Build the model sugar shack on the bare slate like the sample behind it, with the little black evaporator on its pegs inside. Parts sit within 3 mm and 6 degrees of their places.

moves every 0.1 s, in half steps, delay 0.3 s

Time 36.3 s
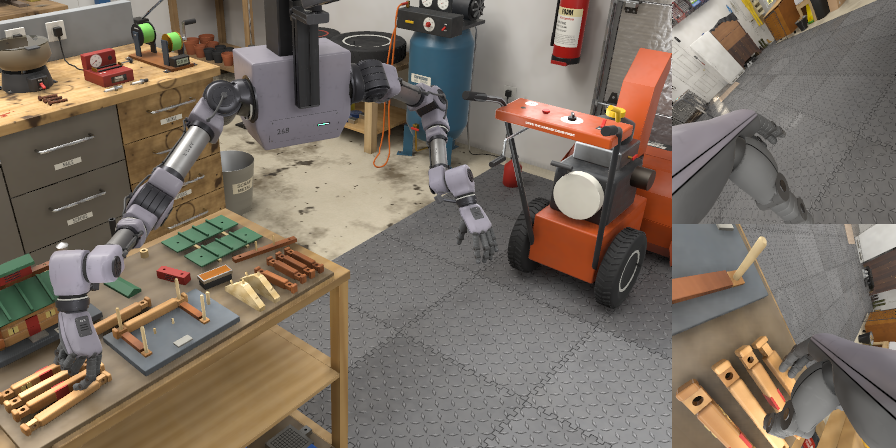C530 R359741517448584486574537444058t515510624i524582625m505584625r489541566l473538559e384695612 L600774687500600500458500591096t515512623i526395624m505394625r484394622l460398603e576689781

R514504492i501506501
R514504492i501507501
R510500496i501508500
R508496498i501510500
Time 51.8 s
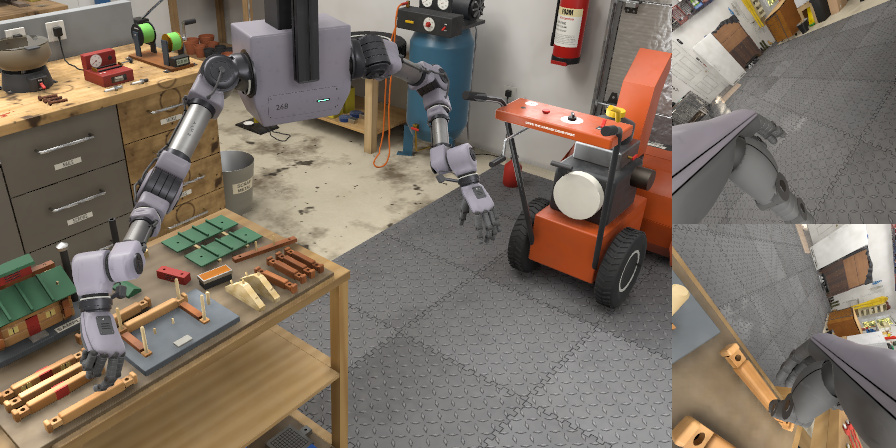C530 R375738508460588473573512432026t515527625i522567625m505567625r489540566l473538559e390686615 L601757687500600500458500591096t515512623i526395624m505394625r484394622l460398603e576672781

R451510528t500499500
R469520517
R482524509
R494518502
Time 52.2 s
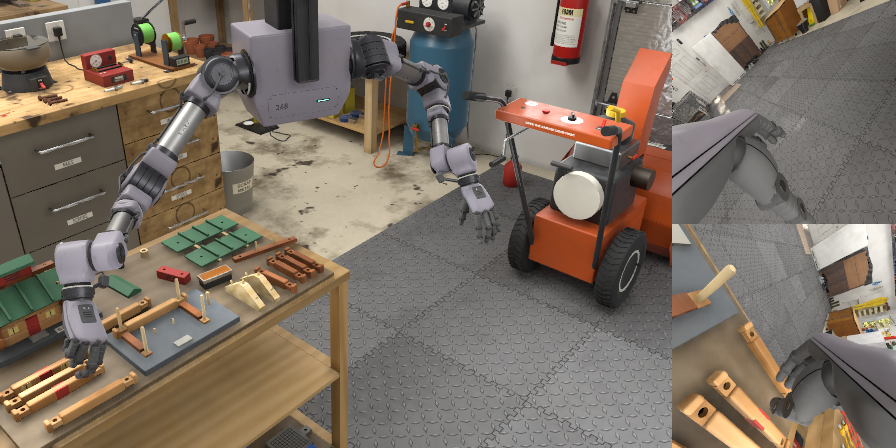C530 R363736515460587472573512433022t515529625i522565625m505565625r489540567l473538560e378686622 L600757687500600500458500591096t515512623i526395624m505394625r484394622l460398603e576672781

R498510502
R500502500
hold
hold
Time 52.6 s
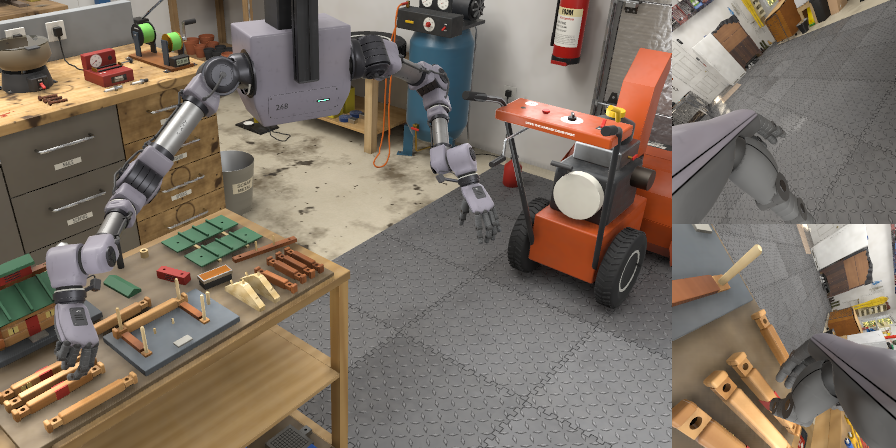C530 R359741518460588472573512433022t515529624i522565625m505565625r489540567l473538560e376685624 L600757687500600500458500591096t515512623i526395624m505394625r484394622l460398603e576672781

hold
R502508500500498500500
R502516500
R500520500
R500522500
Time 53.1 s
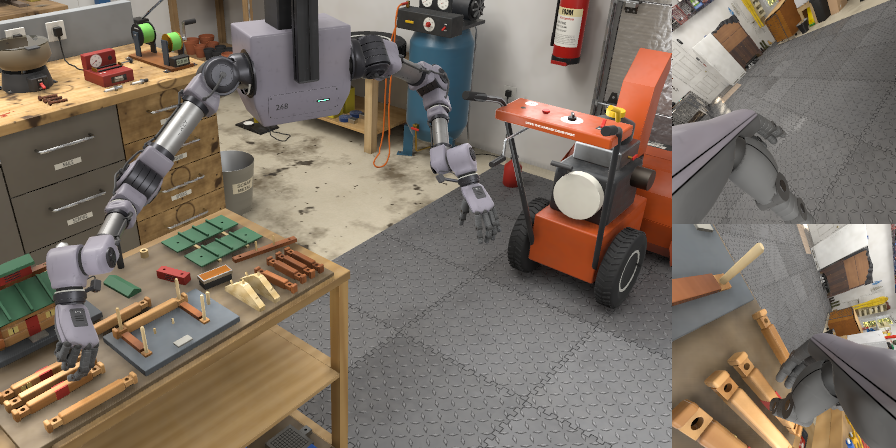C530 R359741518460588472573512433022t515529624i522565625m505565625r489540567l473538560e376685624 L600757687500600500458500591096t515512623i526395624m505394625r484394622l460398603e576672781

R500518500
R502512500
R502504498
R502502496
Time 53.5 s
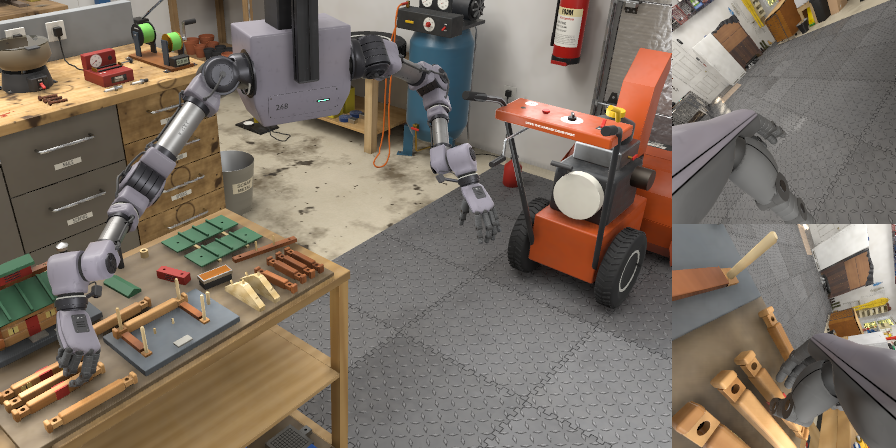C530 R359746518461588472574512434022t515528624i522565625m505565625r489540567l473538560e378686623 L600757687500600500458500591096t515512623i526395624m505394625r484394622l460398603e576672781

R504506496
R506512496
hold
hold
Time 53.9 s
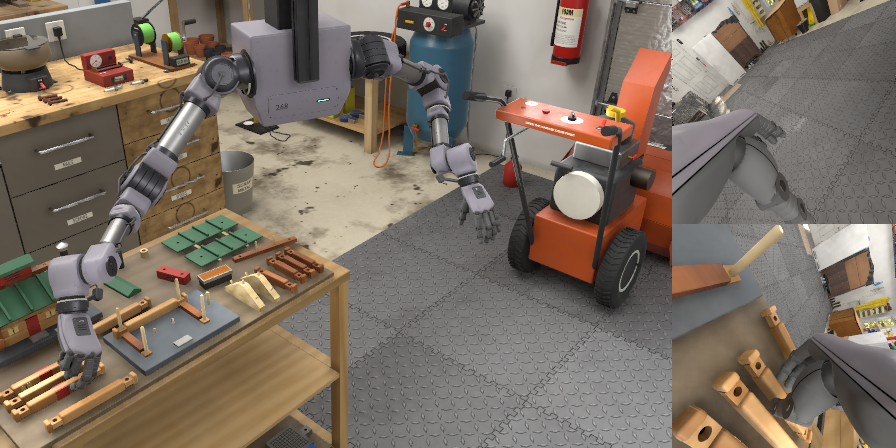C530 R359747517461588472574512434022t515528624i522565625m505565625r489540567l473538560e379686622 L600757687500600500458500591096t515512623i526395624m505394625r484394622l460398603e576672781

hold
Rt500504500i500496500m500496500
Rt500505500i500495500m500495500
Rt500505500i499495500m500495500
Rt500501500i500499500m500499500
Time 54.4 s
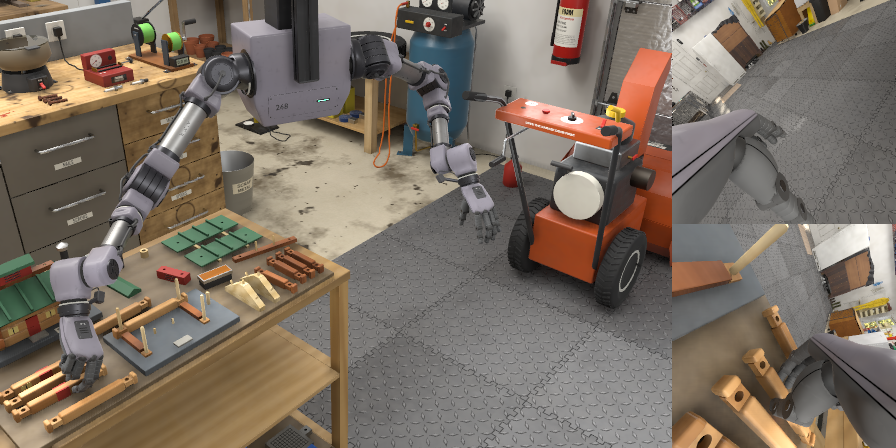C530 R360748517461588472574512434022t515528624i522565625m505565625r489540567l473538560e381686621 L600757687500600500458500591096t515512623i526395624m505394625r484394622l460398603e576672781

Rt502515495i499493497m500494497r500500498l500500498
Rt503528489i499487495m500489494r500500497
R502494502t505537481i498481492m500483491l500500497
R504480506t505536482i498480492m500483491r500500497
